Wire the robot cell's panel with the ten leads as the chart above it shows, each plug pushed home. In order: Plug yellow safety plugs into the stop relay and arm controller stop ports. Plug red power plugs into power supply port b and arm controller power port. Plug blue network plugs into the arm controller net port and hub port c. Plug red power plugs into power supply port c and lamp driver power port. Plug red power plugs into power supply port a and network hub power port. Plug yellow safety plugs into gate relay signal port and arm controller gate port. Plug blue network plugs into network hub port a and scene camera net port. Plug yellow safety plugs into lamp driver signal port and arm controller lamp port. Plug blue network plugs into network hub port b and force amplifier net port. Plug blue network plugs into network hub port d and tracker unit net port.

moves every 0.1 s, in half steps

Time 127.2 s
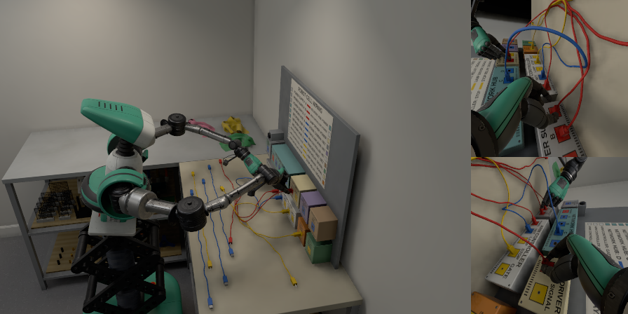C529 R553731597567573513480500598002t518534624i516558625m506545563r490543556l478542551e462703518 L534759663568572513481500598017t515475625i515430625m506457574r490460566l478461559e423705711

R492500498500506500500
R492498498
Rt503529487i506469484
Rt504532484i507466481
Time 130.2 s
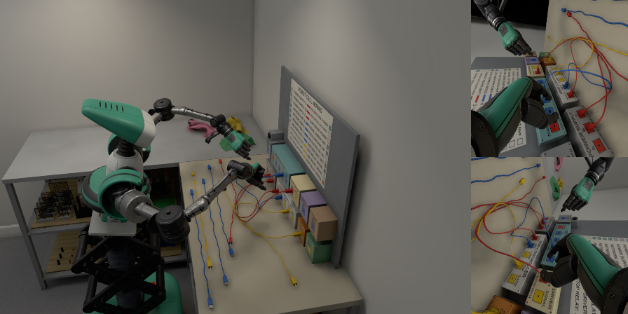C529 R527722591567574511483500599018t515524624i515570626m506544574r490540566l479539559e448698499 L513724659568572513481500598017t515475625i515430625m506457574r490460566l478461559e406688720

B494514500
L497498503 B489524500
R493494510 B485532500
B482539501
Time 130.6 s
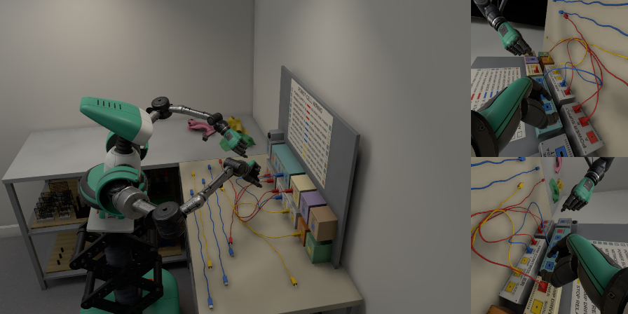C529 R521722599567574512483500598018t515524624i515570626m506544574r490540566l479539559e443698507 L508724666568572513481500598017t515475625i515430625m506457574r490460566l478461559e400688728

B480544501
B478547500
B478547500
R498498499 B479546500
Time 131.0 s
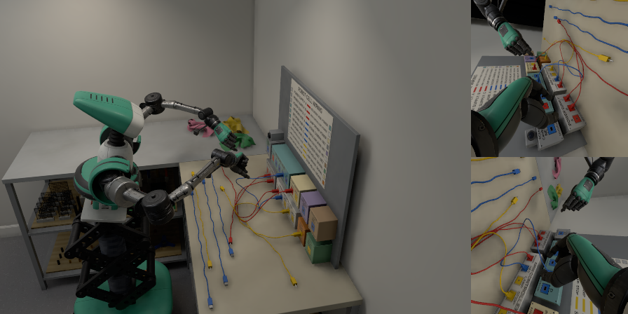C529 R509722617567574511483500598018t515524624i515570626m506544574r490540566l479539559e431698524 L495724684568572513481500598017t515475625i515430625m506457574r490460566l478461559e388688745

B480542501
B483537500
B487529500
B491520500
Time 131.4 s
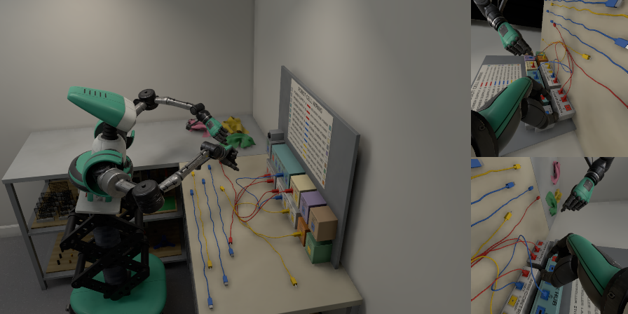C529 R498721631567573511483501598018t515524624i515570626m506544574r490540566l479539559e421698537 L485724698568572513481500598017t515475625i515430625m506457574r490460566l478461559e378688758

R504502495500500500500
hold
hold
hold
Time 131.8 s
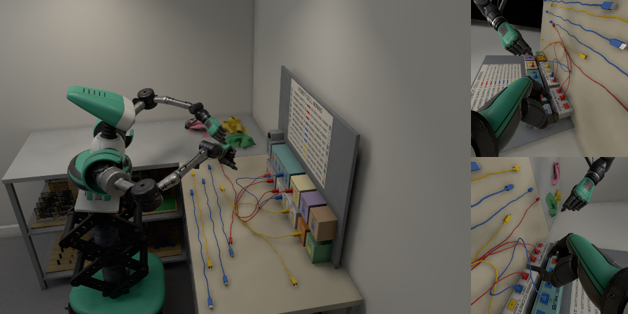C529 R497722632567573511483501598018t515524624i515570626m506544574r490540566l479539559e419698539 L484724699568572513481500598017t515475625i515430625m506457574r490460566l478461559e376688760

hold
hold
hold
hold
